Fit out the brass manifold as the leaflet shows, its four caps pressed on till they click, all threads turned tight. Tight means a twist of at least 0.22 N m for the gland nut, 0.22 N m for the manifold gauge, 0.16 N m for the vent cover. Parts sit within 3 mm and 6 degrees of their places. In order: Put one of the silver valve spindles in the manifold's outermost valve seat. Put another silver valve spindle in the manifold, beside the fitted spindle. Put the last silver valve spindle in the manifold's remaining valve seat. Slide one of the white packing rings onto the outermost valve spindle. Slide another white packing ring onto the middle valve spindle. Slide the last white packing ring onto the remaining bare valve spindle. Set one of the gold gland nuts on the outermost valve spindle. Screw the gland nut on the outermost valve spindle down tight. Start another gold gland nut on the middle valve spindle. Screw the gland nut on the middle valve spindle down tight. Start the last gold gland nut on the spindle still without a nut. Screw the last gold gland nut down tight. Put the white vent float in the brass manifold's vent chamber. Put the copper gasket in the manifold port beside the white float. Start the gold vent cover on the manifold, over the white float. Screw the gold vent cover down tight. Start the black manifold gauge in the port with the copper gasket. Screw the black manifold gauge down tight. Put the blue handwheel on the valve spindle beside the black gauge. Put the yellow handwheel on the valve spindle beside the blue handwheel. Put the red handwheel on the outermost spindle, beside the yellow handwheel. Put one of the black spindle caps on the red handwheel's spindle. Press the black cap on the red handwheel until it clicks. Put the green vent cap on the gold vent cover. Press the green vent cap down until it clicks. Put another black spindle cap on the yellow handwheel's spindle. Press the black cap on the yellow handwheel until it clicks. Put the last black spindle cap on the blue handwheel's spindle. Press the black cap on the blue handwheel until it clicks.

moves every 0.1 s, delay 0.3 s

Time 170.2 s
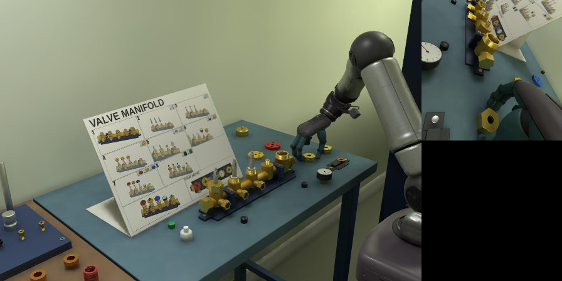C522 R580648586496600499403496476045t515516624i523577625m506577625r490540566l479539560e597551523

Rt500504500i500496500m500496500
Rt500504500i500496500m500496500
Rt499500500i500496500m500496500
Rt500499500i500496500m500501500
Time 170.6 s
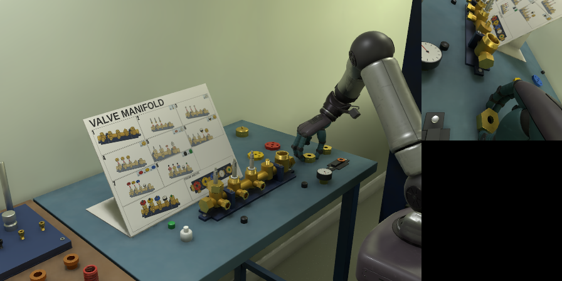C522 R580648586496600499403496476036t515520624i523572625m506571625r490540566l479539560e597551523

Rt501512497m500495498r500500499l500500499
R501500499t502525493i499492498m500490496r500500497l500500497
Rt503534489i498487496m499485495
R501498499t503531490i498486496r500500497l501500497
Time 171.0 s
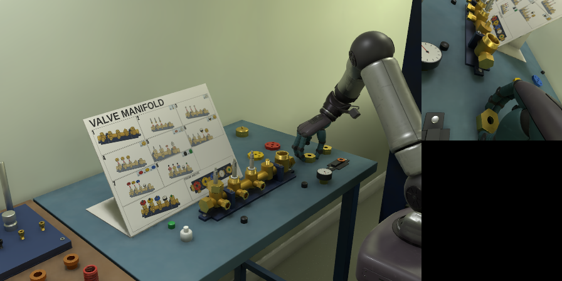C522 R580648586496600499403496476032t515521624i524568625m506569625r490540566l479539559e597551523

R500492499t502524494i499489497m499487496r500500497
R500484499t501521494m500488496l501501498
R497475496500497500500i499490497r500500497l500500498
R493469491500494500500l500500498e498490485
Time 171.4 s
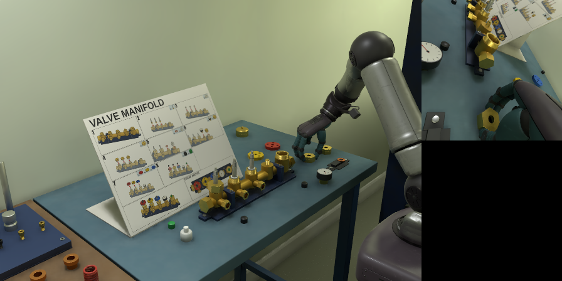C522 R580647586496600499403495476029t516524624i523569625m506569625r491540562l479539556e597551522

R485464483501488500500t502525492i499488497m500487495r499500497l500500498
R477463474501483499500t502528491i499487497m500485495r499501498l500501498
R468463465501477499500t502531489i499485496m499484494
R463465460501473499500l500501499
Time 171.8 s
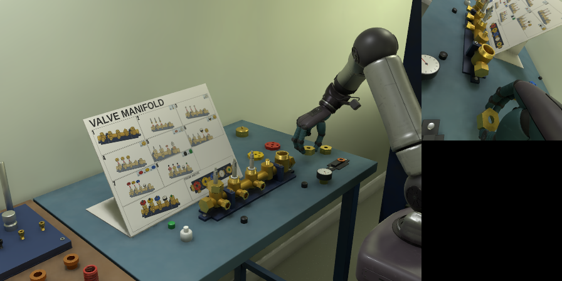C522 R577638583496600499405496470030t516524624i523569625m506569625r491540559l479540553e597548518

R460468457501470500500r500501499l500501499
R459471456500469500500e491493479
R458474455500469500500e489495480
R457475454501469499500t503529490r500502499
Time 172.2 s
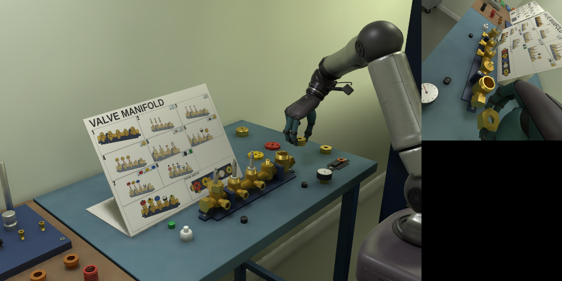C522 R567627572497600500416497446028t515525624i524568625m506568625r490541557l478541552e596544511

R456476453501469500500
R456478453501469500500
R456479453501469500500
R456480453502469500500
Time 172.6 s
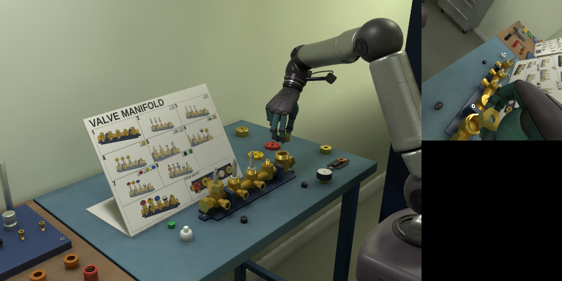C522 R550617555498600500446499416027t515525624i524568625m505568625r490543556l478541551e593541501

R455483453502469500500
R455486453502470500500e478506490
R457491456501471500500e475509492
R461496460501473500500e473511494
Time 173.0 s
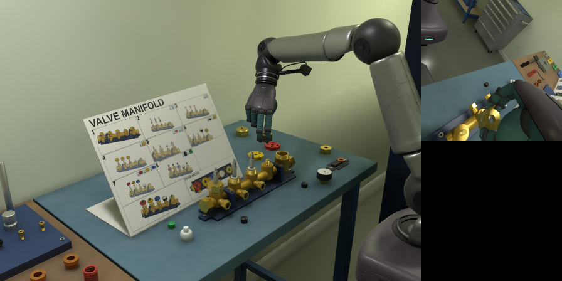C522 R534610538498600501481501402027t515525624i524568625m505568625r490543556l478541551e588541497

R468502469500476499500
R476507477499480498500
R485513486498487498500
R493516493498493499500
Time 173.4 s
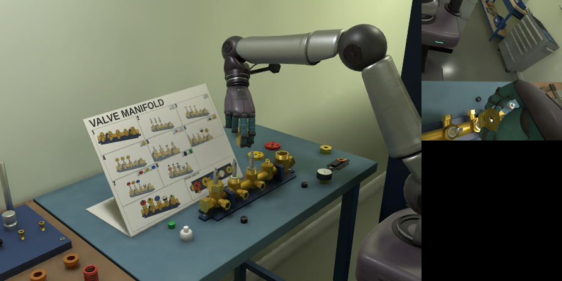C522 R521608526498600502511502401027t515525624i524568625m505568625r490543556l478541551e582543495

R498512498499497499500
hold
hold
hold
